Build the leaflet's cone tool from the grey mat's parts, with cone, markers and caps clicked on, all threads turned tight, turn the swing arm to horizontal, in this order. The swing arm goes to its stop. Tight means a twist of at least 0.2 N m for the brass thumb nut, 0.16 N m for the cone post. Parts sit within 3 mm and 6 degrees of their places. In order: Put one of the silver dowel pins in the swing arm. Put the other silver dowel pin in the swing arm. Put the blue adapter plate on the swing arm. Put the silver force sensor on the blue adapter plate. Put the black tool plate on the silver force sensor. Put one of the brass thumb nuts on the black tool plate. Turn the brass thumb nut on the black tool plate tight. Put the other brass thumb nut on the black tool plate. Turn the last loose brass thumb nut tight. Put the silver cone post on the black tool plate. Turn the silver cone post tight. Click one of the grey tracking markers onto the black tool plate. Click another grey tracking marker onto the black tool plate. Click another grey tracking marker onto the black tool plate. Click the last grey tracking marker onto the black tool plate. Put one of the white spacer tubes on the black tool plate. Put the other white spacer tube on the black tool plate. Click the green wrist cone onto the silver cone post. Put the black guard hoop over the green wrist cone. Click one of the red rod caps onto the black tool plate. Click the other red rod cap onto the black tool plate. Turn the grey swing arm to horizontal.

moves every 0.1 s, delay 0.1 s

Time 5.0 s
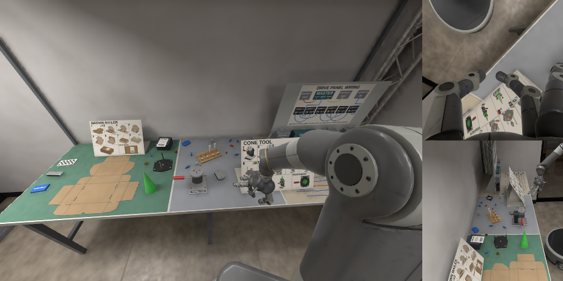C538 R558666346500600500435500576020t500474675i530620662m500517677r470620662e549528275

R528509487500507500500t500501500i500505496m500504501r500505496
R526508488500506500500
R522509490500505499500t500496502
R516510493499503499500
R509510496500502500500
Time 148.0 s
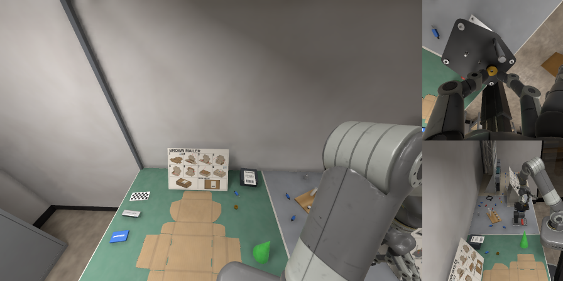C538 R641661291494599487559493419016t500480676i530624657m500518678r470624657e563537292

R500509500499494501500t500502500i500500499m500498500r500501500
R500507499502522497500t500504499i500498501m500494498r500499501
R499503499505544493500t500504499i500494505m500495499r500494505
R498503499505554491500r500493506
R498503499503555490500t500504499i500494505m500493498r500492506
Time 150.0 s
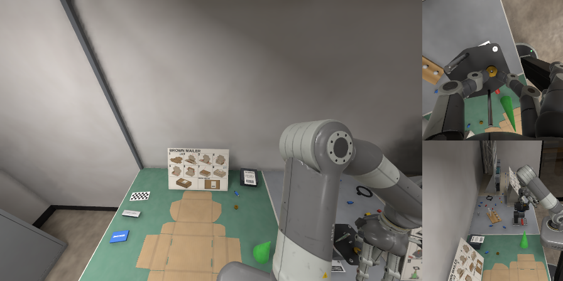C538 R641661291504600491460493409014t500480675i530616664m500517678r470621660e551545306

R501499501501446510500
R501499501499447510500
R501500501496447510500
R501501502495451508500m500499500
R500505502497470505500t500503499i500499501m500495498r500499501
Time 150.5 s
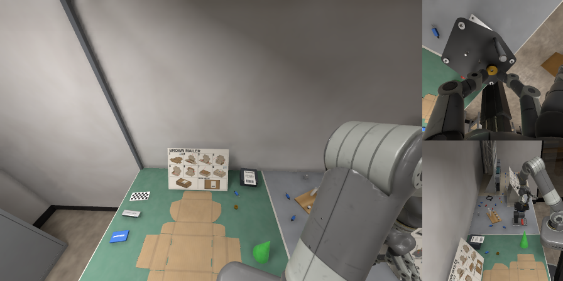C538 R641661291494599487559493420016t500479676i530624657m500518678r470624657e563537291

R499509500499490502500t500502500i500500499m500498500r500501500
R500509499t500503499i500499500m500495498r500499501
R500507500t500504498i500497503m500494498r500496504
R500508501t500504499i500496504m500495499
R500507501501504500500i500495504
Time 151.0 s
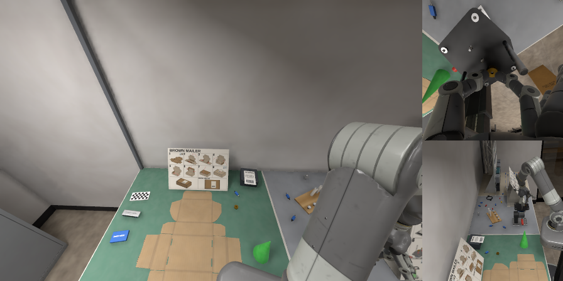C538 R642663291494599485573494432011t500481675i530623658m500515676r470622660e566538292

R499507500502520497500t500504499i500498502
R499507499504537495500
R499507499504544493500
R499507500503545492500
R499507500502546492500t500505499i500501499m500494499r500499500e484509520
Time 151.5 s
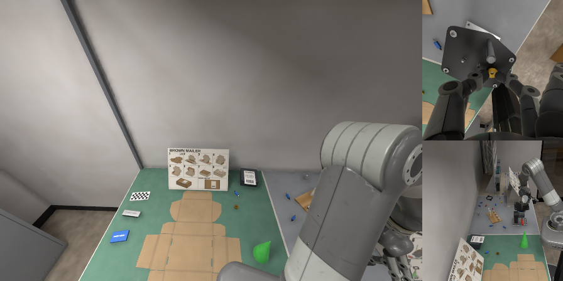C538 R642663291496600491534493406010t500481675i530619662m500515676r470620661e563538293

R499507500500546492500i500499500m500493498r500499501
R499507501498546492500t500506498m500491498r500497502
R497507501498543493500t500506498i500500499r500495504
R497507501499527495500t500506498i500502498m500489497r500497503
Rt500506498m500488496r500496503
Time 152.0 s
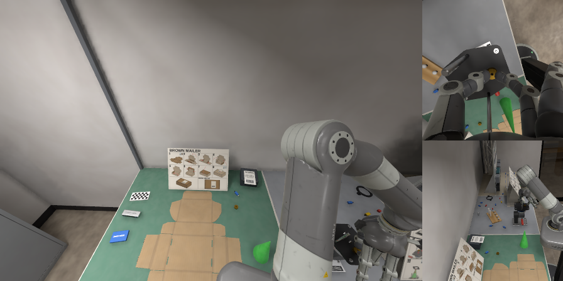C538 R642663291506599490448495415008t500483674i530613667m500514676r470616664e553545306

Rt500507498i500504497m500487496r500498501
R499507501500501501500t500508498i500504497m500486495r500500499
hold
Rt500508497i500502498m500484494r500506496
R498508501499504500500t500508497m500483493r500505496
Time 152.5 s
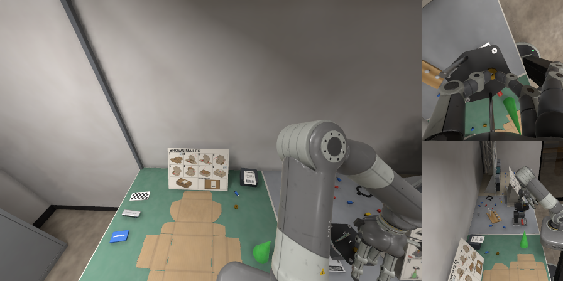C538 R641663291506599490446495416006t500486674i530613667m500514676r470610669e551547309

R498508502498518498500t500507497i500501499m500482492r500504497
R498508502497530497500
R499508502497522498500t500509496m500480491r500502498
R499508502499509499500
Rt500510496i500503498m500478490r500502498
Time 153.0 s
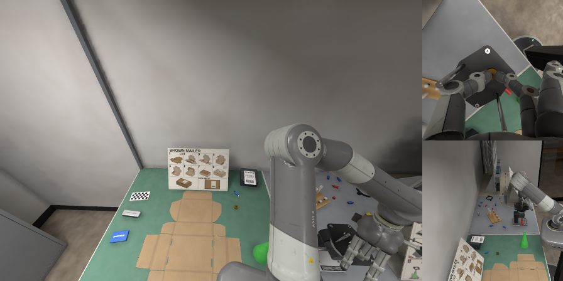C538 R641663291506599484424494436005t500486673i530610669m500514676r470610669e549554316

Rt500511496i500502498m500477490r500503498
R500507501500501501500i500503497m500477489r500505496
R499505501500498501500t500507498i500504497m500483493
R499501501501496501500t500499501i500510492m500495499r500512491
R499497501t500494503i500512490m500504502
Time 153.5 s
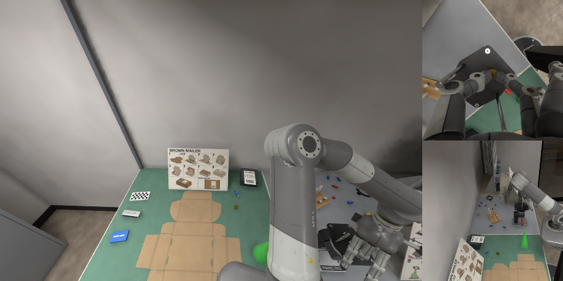C538 R641663291506599485425494434004t500486673i530614666m500514676r470608670e548554317

R499491501t500490503m500509502
R500482502500499500500t500482502i500506495m500519501
R499476502500497500500t500486501m500514501r500505495
R497469505500494500500t500491500m500508500r500505495
R494464510500490501500
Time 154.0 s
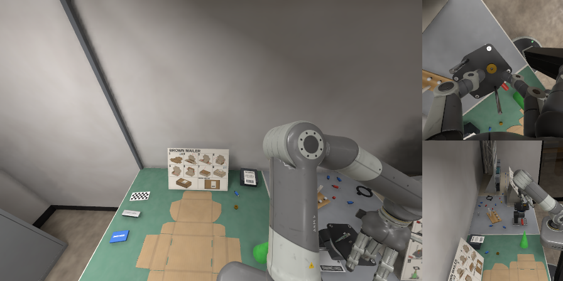C538 R640654292506599486429495430035t500471676i530625656m500529678r470620661e545550313

R490463516501485501500
R486466521501480501500e479478470
R479475525500477502500e479481470
R474485528500476502500
R470496530501476502500
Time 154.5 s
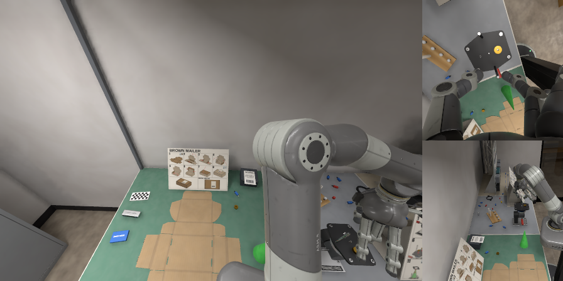C538 R632637303509599490457495410037t500469676i530625657m500529678r470620661e534540299

R468505530501477502500
R467512528500477502500
R465516527500478502500e489493483
R464519525500478502500e492493483
R465520523501478502500e494496487
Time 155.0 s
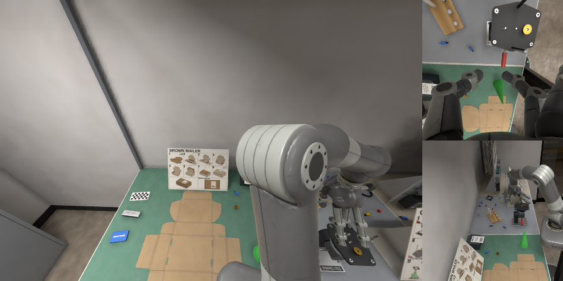C538 R614642319510599494501494400037t500469676i530625657m500529678r470620661e524536288

R464523523501479502500e495497490
R464524522500479502500e497498492
R464525521500479502500e498499495
R464526520500479501500e498500498
R464526520500480501500
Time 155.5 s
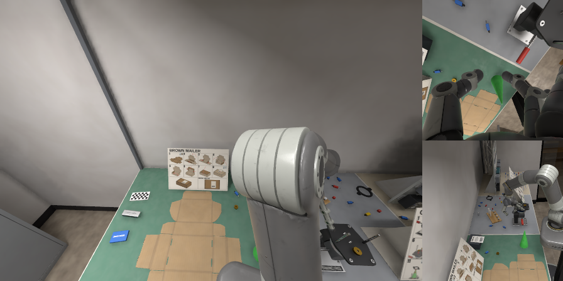C538 R594655331508600497541494409037t500469676i530625657m500529678r470620661e520535284

R464527520500480502500
R465528519500480502500
R465528519500480501500
R464528519500480501500
R464528519500480501500
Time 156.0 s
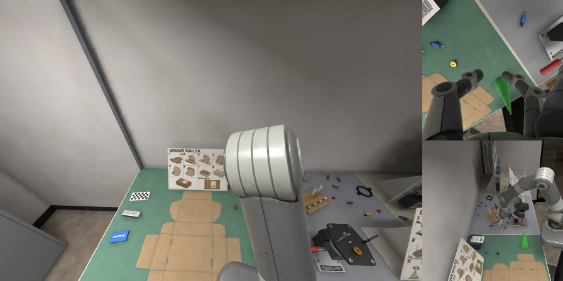C538 R574671342507600499573494432037t500469676i530625657m500529678r470620661e518537288

R464529519500480501500
R465530519500480502500
R465530519500480502500
R466530519500481501500
R466532518500481501500
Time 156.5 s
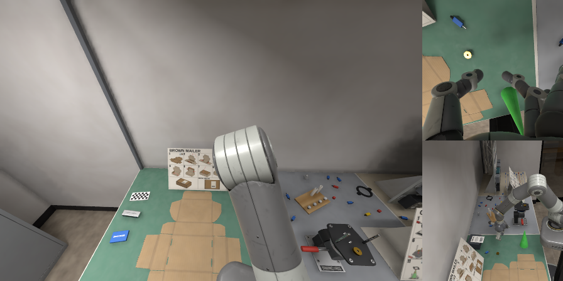C538 R554687353506600499594495465037t500469676i530625657m500529678r470620661e513544297

R468533517500482501500
R474532515500485501500
R480530512500489501500
R488526507501493500500
R494521504501496500500
